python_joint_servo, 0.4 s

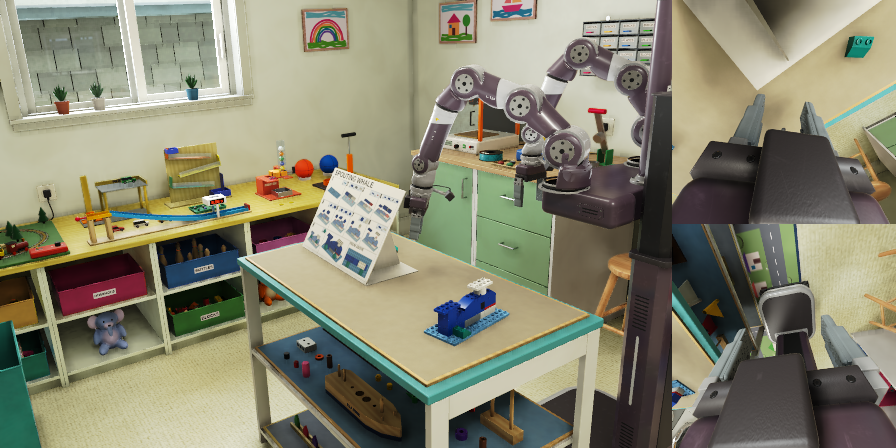R joints -30 23 27 109 0 21 31, 349 -22 165, 0 0 -100, 0 -100 0, 94. L joints 26 45 12 100 -9 15 24, 441 387 119, 10 10 -99, 67 -74 0, 49. Torso joints 744. Base. Camera -945 1509 731, 82 -49 -31, -53 -85 -5
right.servo_j([-0.531, 0.404, 0.472, 1.907, -0.007, 0.358, 0.538])
right.gripper.move(0.094)
left.servo_j([0.462, 0.791, 0.211, 1.750, -0.157, 0.258, 0.423])
left.gripper.move(0.049)
torso.move(0.744)
base.move(0.000, 0.000, 0.000)

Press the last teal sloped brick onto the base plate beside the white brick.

right.servo_j([-0.531, 0.405, 0.471, 1.906, -0.005, 0.359, 0.536])
left.servo_j([0.331, 1.082, 0.123, 1.353, -0.183, 0.439, 0.677])
